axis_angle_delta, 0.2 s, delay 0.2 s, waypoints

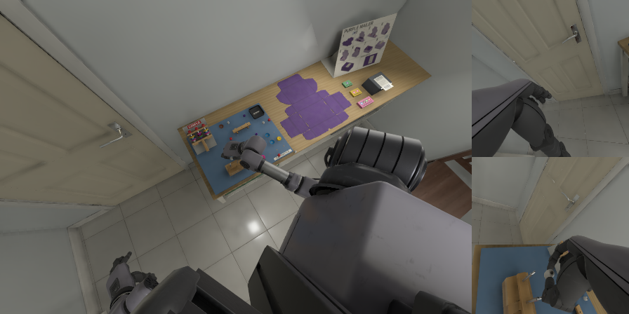R 347 -265 989, 0 -1 -100, 97 26 -1, 4, tips 15 32 108, 22 57 109, 5 44 66, -12 41 59, -27 39 53. L 390 290 1127, 0 0 -100, -100 0 0, 96, tips 15 12 123, 26 -105 124, 5 -106 125, -16 -106 122, -40 -102 103. Base. Camera 187 -45 1822, 16 -27 -95, -86 -51 0

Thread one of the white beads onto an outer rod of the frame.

right position: 0.4 0.3 -0.3; rotation: 0.51 -0.86 0.00 0.5; gripper: 0.0; thumb: 0.1 0.3 -0.1; index: 0.0 -0.3 -0.2; middle: 0.0 0.0 0.0; ring: 0.0 0.0 0.1; little: 0.0 0.0 0.0
left position: 0.0 0.0 0.0; rotation: -0.85 0.51 0.12 0.1
base: 0.0 0.0 0.0
